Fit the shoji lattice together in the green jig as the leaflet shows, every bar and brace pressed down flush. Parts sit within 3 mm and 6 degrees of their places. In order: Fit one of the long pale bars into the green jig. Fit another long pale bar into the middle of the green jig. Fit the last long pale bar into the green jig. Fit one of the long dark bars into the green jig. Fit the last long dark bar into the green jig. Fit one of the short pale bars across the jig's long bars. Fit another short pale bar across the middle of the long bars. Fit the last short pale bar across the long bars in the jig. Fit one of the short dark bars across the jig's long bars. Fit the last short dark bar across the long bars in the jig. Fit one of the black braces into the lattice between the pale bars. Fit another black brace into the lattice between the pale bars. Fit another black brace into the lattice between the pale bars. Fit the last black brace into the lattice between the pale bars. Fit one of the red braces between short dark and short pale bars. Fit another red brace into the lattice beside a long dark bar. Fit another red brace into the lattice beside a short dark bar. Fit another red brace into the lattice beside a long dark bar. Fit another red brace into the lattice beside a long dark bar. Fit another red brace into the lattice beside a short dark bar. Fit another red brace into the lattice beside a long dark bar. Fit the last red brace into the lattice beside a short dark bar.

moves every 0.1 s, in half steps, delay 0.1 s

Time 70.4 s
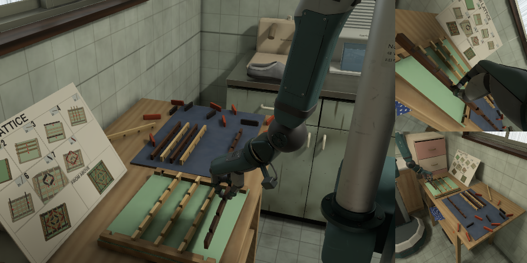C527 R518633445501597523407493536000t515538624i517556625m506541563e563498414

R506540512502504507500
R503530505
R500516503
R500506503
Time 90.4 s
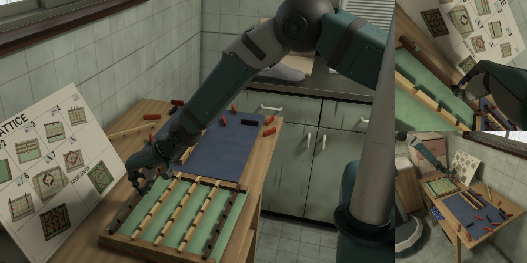C527 R467645467500598517407494536000t515538624i516556625m506541563e545528420

hold
R500502500
R498504499
R500506497
R501506498
R500506500
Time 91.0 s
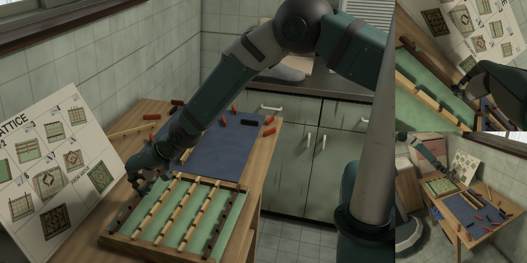C527 R467646467500598517407494535000t515538624i516557625m506541563e545529420

R500506500
R500508500
R500506500
R500502500
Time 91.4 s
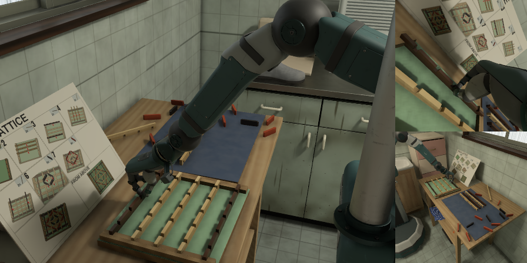C527 R467647467500598517407494536000t515538624i516557625m506541563e544530420

hold
hold
R500500500
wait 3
Rt501504499i501496499m500499501
Rt499500500i500499500m500500499
Rt500498500i500502500m500501500
Rm500501500
hold
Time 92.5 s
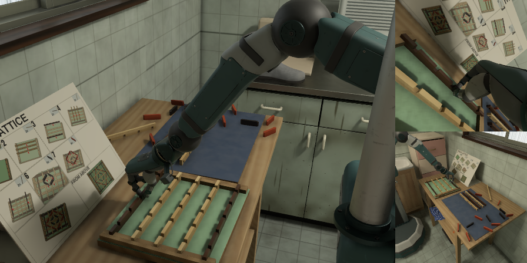C527 R467647467500598517407494535000t515536624i516558625m506542563e544530420

hold
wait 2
R500494500
R500486500
R500472500
